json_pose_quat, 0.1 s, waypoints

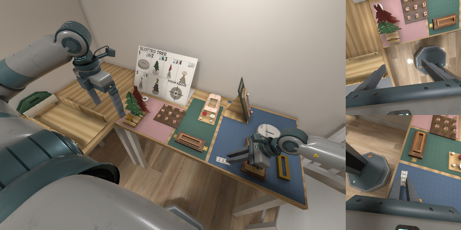R 486 -50 48, -11 48 -87, 98 22 0, 17. L 325 461 262, 0 0 -100, 0 -100 0, 128. Base. Camera 121 41 670, 56 33 -76, 51 -86 0
{"right": {"position": [0.486, -0.050, 0.048], "rotation": [0.200, -0.604, -0.755, -0.159], "gripper": 0.017}, "left": {"position": [0.325, 0.461, 0.262], "rotation": [0.001, 1.000, 0.000, -0.001], "gripper": 0.128}, "base": [0.000, 0.000, 0.000]}

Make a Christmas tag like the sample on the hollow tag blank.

{"right": {"position": [0.479, -0.035, 0.028], "rotation": [0.191, -0.682, -0.679, -0.191]}, "left": {"position": [0.325, 0.460, 0.263], "rotation": [0.000, 1.000, 0.000, 0.000]}, "base": [0.000, 0.001, 0.000]}
